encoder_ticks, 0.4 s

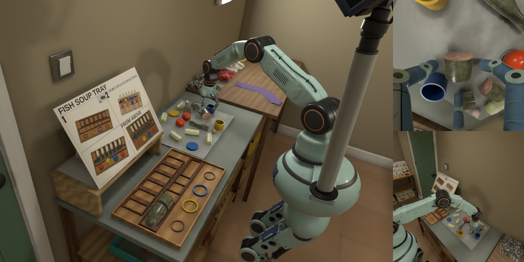R joints 30 58 66 4 50 -45, 538 -321 64, 1 0 -100, 97 22 0, 74, tips 0 -45 147, 39 22 147, -39 23 146. Torso joints 291. Base. Camera 90 1057 885, 27 -78 -56, -91 -40 11
2387,2709,2798,2098,2614,1532,74,0,-45,147,39,22,147,-39,23,146,291,0,0,2048

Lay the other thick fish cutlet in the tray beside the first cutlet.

2385,2740,2788,2100,2592,1532,74,0,-45,147,39,22,146,-39,23,146,291,0,0,2048
